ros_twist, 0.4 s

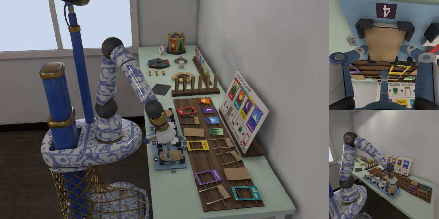R 361 -250 43, 35 1 -94, 42 89 17, 79, tips 0 -48 146, 41 24 146, -40 24 146. Base. Camera 208 -1267 895, 9 85 -52, 99 -11 0

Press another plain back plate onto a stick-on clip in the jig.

twist: {linear: {x: 0.003, y: 0.011, z: 0.046}, angular: {x: 0.00, y: 0.00, z: 0.00}}
gripper: {position: 0.080}
thumb: {thumb_x: 0.000, thumb_y: 0.000, thumb_z: 0.000}
index: {index_x: 0.000, index_y: 0.000, index_z: 0.000}
middle: {middle_x: 0.000, middle_y: 0.000, middle_z: 0.000}
cmd_vel: {linear: {x: 0.000, y: 0.000}, angular: {z: 0.000}}
